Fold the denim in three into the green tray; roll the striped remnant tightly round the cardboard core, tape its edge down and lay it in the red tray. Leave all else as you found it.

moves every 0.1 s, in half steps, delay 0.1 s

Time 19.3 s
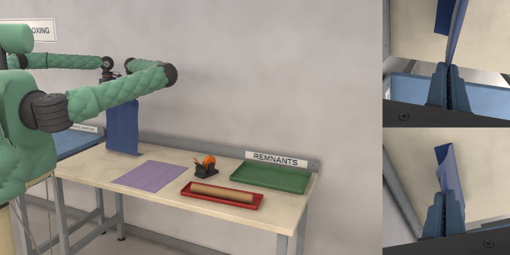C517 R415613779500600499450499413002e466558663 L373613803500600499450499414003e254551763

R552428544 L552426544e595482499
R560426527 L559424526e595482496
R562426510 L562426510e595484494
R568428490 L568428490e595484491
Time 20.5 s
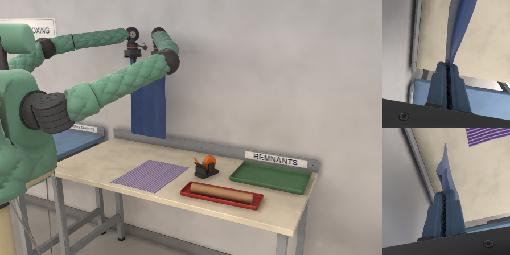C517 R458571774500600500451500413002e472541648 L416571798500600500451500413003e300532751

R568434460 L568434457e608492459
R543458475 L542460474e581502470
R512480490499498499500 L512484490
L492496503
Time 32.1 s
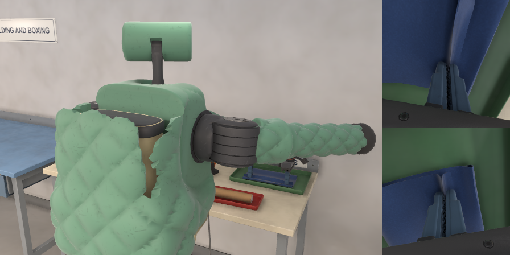C517 R622701664500600500454500411002e646601547 L578701686500600500454500411003e462593672

R498500496500500500510 L497500497500500500510
R497500494500500500522 L496500496500500500522
R497500492 L494500494
R494500492499500499509 L494500492500500500527
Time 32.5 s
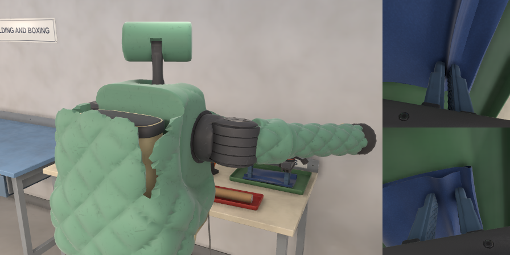C517 R622701664500600501454500411024e646601546 L578701686500600500454500411017e462593672

R493500490 L493500490
R493500490500500500503 L493500490500500500503
R494500492 L494500492
R496500493 L494500492
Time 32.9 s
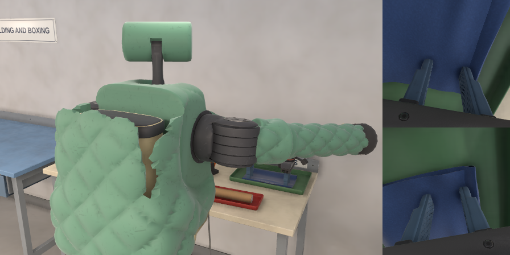C517 R621701662500600501454501411035e647601545 L577701684500600501454501411035e461593672

R496500493
R496496493 L494494494
R494468492 L494466492e507490498
R494438492 L494434492e501470501
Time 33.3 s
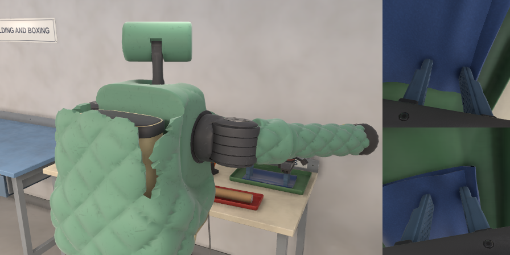C517 R620699661500600500454500411035e648600544 L577699683500600500454500411036e460592672

R494418492 L494408492e497460503
R493424487 L490402488e493462504
R490430488 L491396486e493460502
R487440485 L488398486e490462502
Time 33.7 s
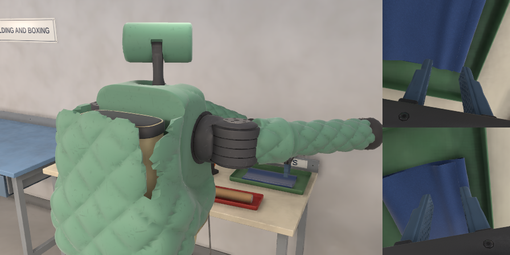C517 R619684659500600501454501411035e650593540 L576680681500600501454501411036e456580674

R480448483 L478408485e482460502
R466458481 L463420481
R443468476 L444436474
R429472473 L426448473
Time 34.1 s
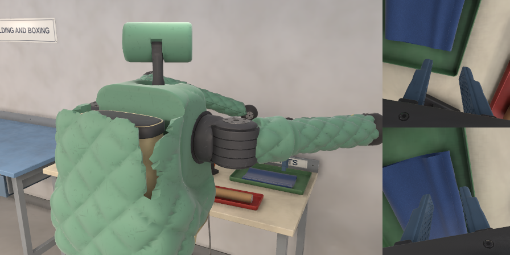C517 R613675655500600501454501411035e652589538 L569663677500600501454501411036e447569675

R413484469 L412466468e432484507
R404490467 L403476465e425488506
R399494464 L399482464e418494505
R399494464500498500504 L396486464e415496502
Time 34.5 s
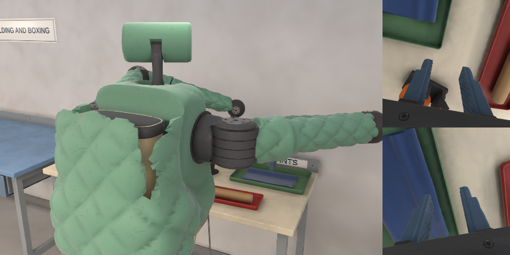C517 R594673649500600501454501411035e651588539 L550658671501600501454501411036e428564676

R402498464 L397488466e419494498
R399500464499500501509e481506537 L396492464e416496495
R400502466 L399494464499498501500
R399502464500500500507 L399498464
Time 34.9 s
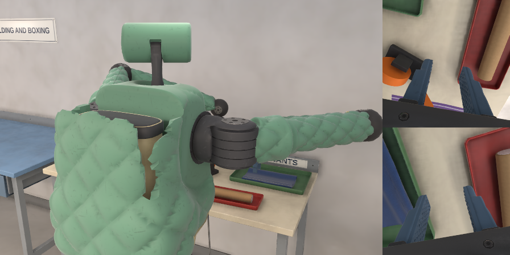C517 R576673643500600500454500411044e649588543 L531656665501600501454501411036e413562676

R400506463500498500500 L396502464
R400508463499498501508 L397504463e412512485
R400510463 L399506464e413510481
R402510464500498500508 L402506464499498501497e416512478
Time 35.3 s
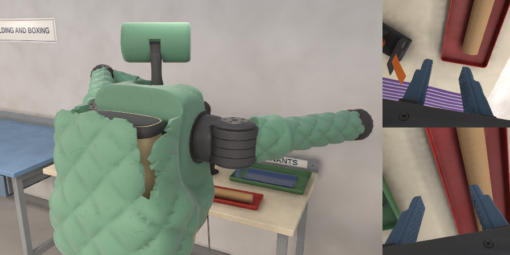C517 R552675635500600500455500411059e643590553 L507657657501600500455501411036e388563672

R403510465 L400508463e415516474
R407508467 L407506464500498500500e414518471
R440506476 L439504475e447512480
R480500489
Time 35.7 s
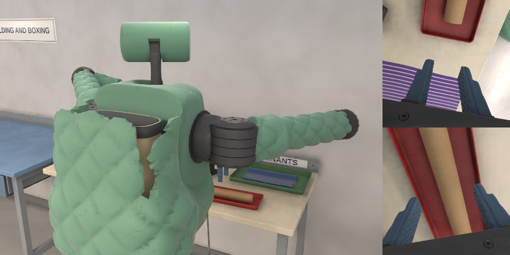C517 R534678629501600500456501410067e637593562 L489659651501600500456501410033e370566666

hold
hold
hold
hold
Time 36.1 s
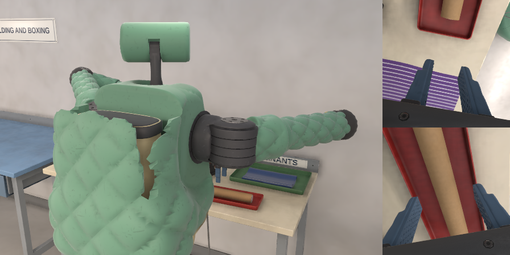C517 R535678629500600500456500410067e637593562 L490659651500600500456500410033e370565666

hold
hold
hold
hold
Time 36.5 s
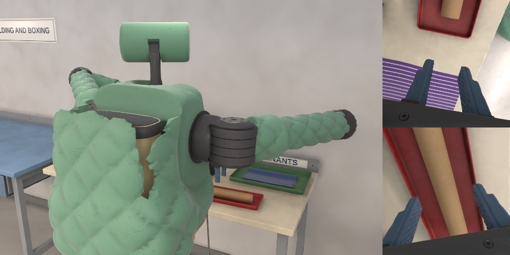C517 R534678629500600500456500410067e637593563 L489659651500600500456500410033e370565666

hold
R503498497 L503498497
R504498496 L504498498
L506498497
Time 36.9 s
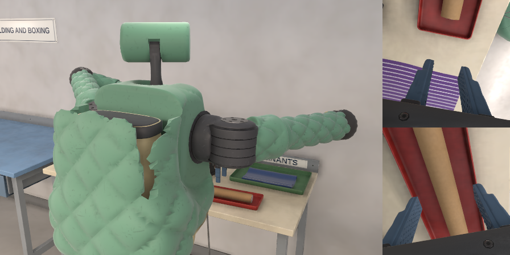C517 R535678629500600500456500410067e637593562 L490659651500600500456500410033e370565666

R503498497
hold
hold
R499534504500496500500
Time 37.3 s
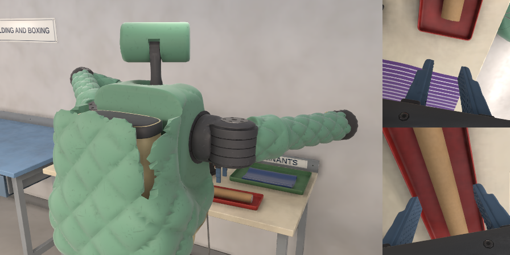C517 R535678629500600500456500410067e637593562 L490659651500600500456500410033e371565666

R496570510500494500500
R497582509500494500500
R499570504e483542512
R500560500e486536509
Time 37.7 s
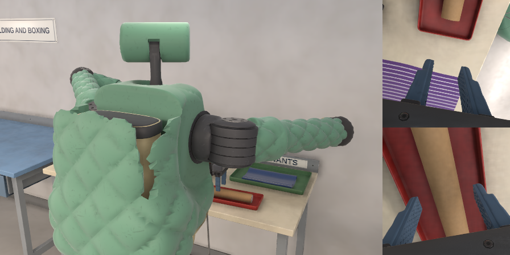C517 R535691631500600500459500409067e635600564 L490659651500600500456500410033e371565666

R501552496e489532506
R501530496
R500510497
hold
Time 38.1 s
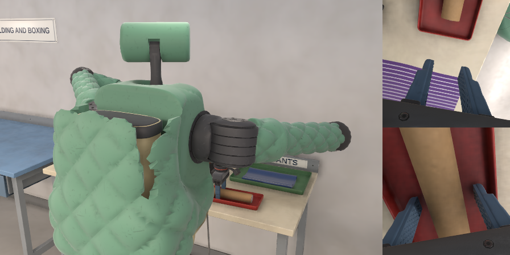C517 R534700631500600500459500409067e634605564 L490659651500600500456500410033e371565666

R500498497500500500496
hold
hold
R501496499500500500496
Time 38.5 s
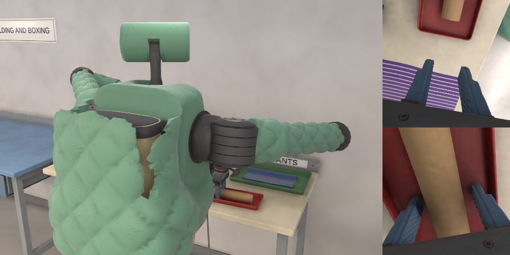C517 R534700631500600500459500409063e634605565 L490659651500600500456500410033e371565666

hold
R500498497500500500496
hold
R500498497500500500496
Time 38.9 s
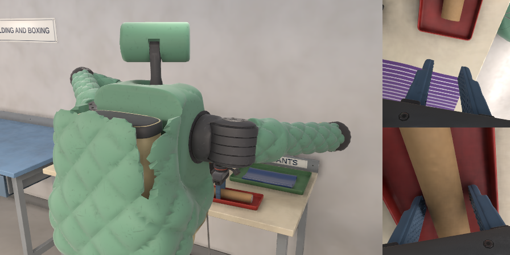C517 R534700631500600500459500409055e634605565 L490659651500600500456500410033e371565666

hold
R501496499501500501496
hold
R501498496500500500496
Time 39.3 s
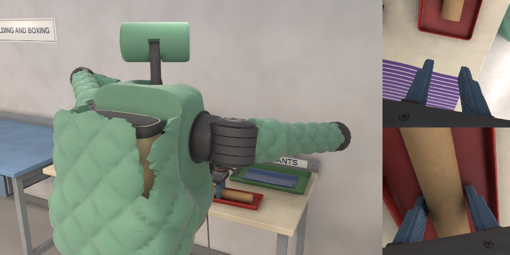C517 R535700631500600500459500409047e634605564 L490659651500600500456500410033e371565666

hold
R500498497500500500496
hold
R501498499501500499496
